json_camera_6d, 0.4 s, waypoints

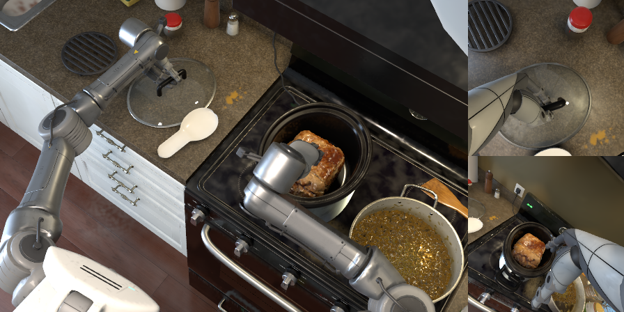R 127 42 1309, -5 51 86, 59 -68 44, 104, tips 9 -10 133, 25 112 135, 7 113 135, -11 113 131. L -180 -236 1788, 68 55 49, 56 4 -83, 2, tips 17 -40 135, 25 -62 136, 7 -56 135, -11 -56 131. Camera 1487, 5 -51 -86
{"right": {"position": [0.127, 0.042, 1.309], "rotation": [-0.808, -0.525, 0.267, 0.587, -0.679, 0.440], "gripper": 0.104, "thumb": [0.009, -0.010, 0.133], "index": [0.025, 0.112, 0.135], "middle": [0.007, 0.113, 0.135], "ring": [-0.011, 0.113, 0.131]}, "left": {"position": [-0.180, -0.236, 1.788], "rotation": [0.469, -0.837, 0.281, 0.564, 0.039, -0.825], "gripper": 0.002, "thumb": [0.017, -0.040, 0.135], "index": [0.025, -0.062, 0.136], "middle": [0.007, -0.056, 0.135], "ring": [-0.011, -0.056, 0.131]}}

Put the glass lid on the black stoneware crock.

{"right": {"position": [0.126, 0.041, 1.309], "rotation": [-0.808, -0.526, 0.267, 0.587, -0.680, 0.440], "gripper": 0.104, "thumb": [0.009, -0.010, 0.133], "index": [0.025, 0.112, 0.135], "middle": [0.007, 0.113, 0.135], "ring": [-0.011, 0.113, 0.131]}, "left": {"position": [-0.191, -0.251, 1.778], "rotation": [0.469, -0.838, 0.280, 0.564, 0.039, -0.825], "gripper": 0.000, "thumb": [0.020, -0.072, 0.120], "index": [0.020, -0.036, 0.124], "middle": [0.005, -0.048, 0.130], "ring": [-0.011, -0.047, 0.128]}}
